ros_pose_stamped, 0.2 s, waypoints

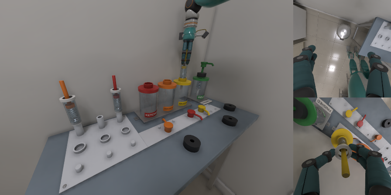R 425 -604 258, -1 2 -100, -43 90 2, 30, tips 0 -23 144, 12 23 146, -12 26 146. L 490 290 369, 0 0 -100, 0 -100 0, 126, tips 0 75 145, 12 -74 147, -12 -74 147. Base. Head -45 24. Camera 174 -65 292, 65 -64 -41, -70 -71 0
right_pose: {position: {x: 0.4249, y: -0.6040, z: 0.2580}, orientation: {x: 0.223, y: -0.975, z: -0.011, w: 0.005}}
right_gripper: {position: 0.0304}
right_thumb: {thumb_x: 0.0000, thumb_y: -0.0229, thumb_z: 0.1436}
right_index: {index_x: 0.0115, index_y: 0.0235, index_z: 0.1458}
right_middle: {middle_x: -0.0115, middle_y: 0.0258, middle_z: 0.1459}
left_pose: {position: {x: 0.4897, y: 0.2897, z: 0.3690}, orientation: {x: -1.000, y: 0.000, z: 0.000, w: 0.000}}
left_gripper: {position: 0.1261}
left_thumb: {thumb_x: 0.0000, thumb_y: 0.0751, thumb_z: 0.1454}
left_index: {index_x: 0.0115, index_y: -0.0741, index_z: 0.1465}
left_middle: {middle_x: -0.0115, middle_y: -0.0741, middle_z: 0.1465}
base: {forward: 0.0000, left: 0.0000, turn_left: 0.000}
head: {pan: -0.779, tilt: 0.418}

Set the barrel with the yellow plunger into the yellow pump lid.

right_pose: {position: {x: 0.4249, y: -0.6040, z: 0.2530}, orientation: {x: 0.223, y: -0.975, z: -0.011, w: 0.004}}
right_gripper: {position: 0.0159}
right_thumb: {thumb_x: 0.0000, thumb_y: 0.0107, thumb_z: 0.1259}
right_index: {index_x: 0.0115, index_y: -0.0043, index_z: 0.1348}
right_middle: {middle_x: -0.0115, middle_y: -0.0042, middle_z: 0.1339}
left_pose: {position: {x: 0.4896, y: 0.2899, z: 0.3692}, orientation: {x: -1.000, y: 0.000, z: 0.000, w: 0.001}}
base: {forward: -0.0001, left: 0.0000, turn_left: 0.000}
head: {pan: -0.777, tilt: 0.419}
